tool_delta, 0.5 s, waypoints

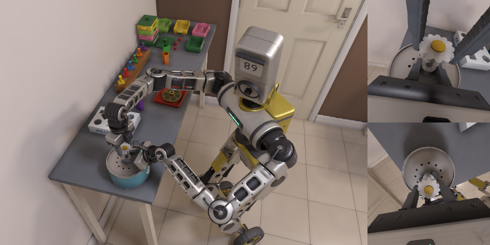R -241 882 684, 0 100 0, 49 0 87, 49. L -241 943 683, -81 53 27, 32 0 95, 35. Base. Camera 1044, 0 73 68, 100 0 0

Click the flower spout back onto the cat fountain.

R500499524500500500490 L500500500500500500490 B500500500
